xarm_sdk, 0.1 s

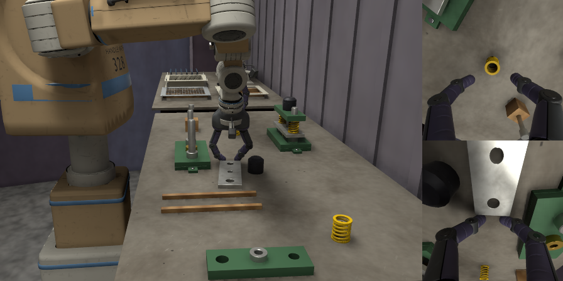R 372 -52 17, 5 29 -96, -99 15 0, 21, tips 0 -19 146, 0 18 147. L 430 214 86, 0 0 -100, -77 -64 0, 56, tips 0 36 146, 0 -36 146. Base. Camera 214 -995 360, 11 95 -30, 99 -11 0
right.set_servo_cartesian([371.6, -52.5, 17.2, -179.9, 17.1, -98.8])
right.set_gripper_position(139)
right.move_thumb(0.0, -18.7, 146.0)
right.move_index(0.0, 18.4, 146.6)
left.set_servo_cartesian([429.8, 213.7, 86.0, -179.8, -0.2, -50.6])
left.set_gripper_position(375)
left.move_thumb(0.0, 36.3, 146.2)
left.move_index(0.0, -35.9, 146.4)
base.move(0.0, 0.0, 0.0)

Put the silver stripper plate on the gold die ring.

right.set_servo_cartesian([371.7, -54.2, 16.9, -180.0, 17.0, -98.8])
right.set_gripper_position(134)
right.move_thumb(0.0, -19.0, 146.0)
right.move_index(0.0, 17.4, 146.6)
left.set_servo_cartesian([429.9, 213.7, 85.9, -179.9, -0.2, -50.6])
left.set_gripper_position(378)
left.move_thumb(0.0, 36.2, 146.1)
left.move_index(0.0, -36.0, 146.3)
